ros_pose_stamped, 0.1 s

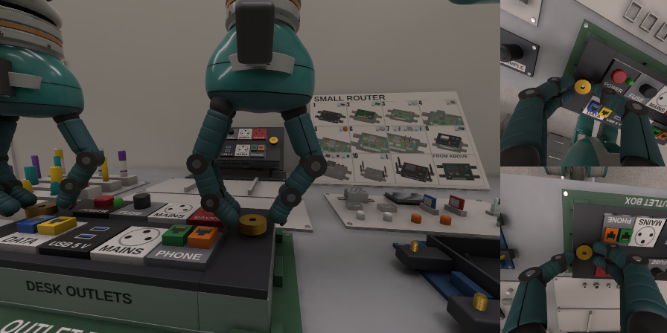R 365 25 68, -1 4 -100, -8 100 4, 27, tips 0 -22 145, 12 21 146, -12 21 147. L 375 261 67, -1 3 -100, 34 -94 -3, 26, tips 0 22 145, 12 -21 146, -12 -21 146. Base. Camera 184 10 134, 98 11 -16, 11 -99 0
right_pose: {position: {x: 0.3647, y: 0.0253, z: 0.0681}, orientation: {x: 0.038, y: -0.999, z: -0.019, w: 0.003}}
right_gripper: {position: 0.0266}
right_thumb: {thumb_x: 0.0000, thumb_y: -0.0223, thumb_z: 0.1453}
right_index: {index_x: 0.0115, index_y: 0.0215, index_z: 0.1463}
right_middle: {middle_x: -0.0115, middle_y: 0.0214, middle_z: 0.1466}
left_pose: {position: {x: 0.3753, y: 0.2613, z: 0.0665}, orientation: {x: -0.985, y: -0.171, z: 0.002, w: 0.017}}
left_gripper: {position: 0.0263}
left_thumb: {thumb_x: 0.0000, thumb_y: 0.0221, thumb_z: 0.1451}
left_index: {index_x: 0.0115, index_y: -0.0215, index_z: 0.1463}
left_middle: {middle_x: -0.0115, middle_y: -0.0212, middle_z: 0.1462}
base: {forward: 0.0000, left: 0.0000, turn_left: 0.000}

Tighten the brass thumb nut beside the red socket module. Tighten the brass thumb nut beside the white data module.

right_pose: {position: {x: 0.3654, y: 0.0257, z: 0.0675}, orientation: {x: 0.291, y: -0.956, z: -0.017, w: 0.012}}
right_gripper: {position: 0.0265}
right_thumb: {thumb_x: 0.0000, thumb_y: -0.0218, thumb_z: 0.1452}
right_index: {index_x: 0.0115, index_y: 0.0208, index_z: 0.1462}
right_middle: {middle_x: -0.0115, middle_y: 0.0210, middle_z: 0.1465}
left_pose: {position: {x: 0.3755, y: 0.2623, z: 0.0660}, orientation: {x: -0.910, y: -0.414, z: 0.008, w: 0.016}}
left_gripper: {position: 0.0266}
left_thumb: {thumb_x: 0.0000, thumb_y: 0.0216, thumb_z: 0.1451}
left_index: {index_x: 0.0115, index_y: -0.0213, index_z: 0.1462}
left_middle: {middle_x: -0.0115, middle_y: -0.0208, middle_z: 0.1461}
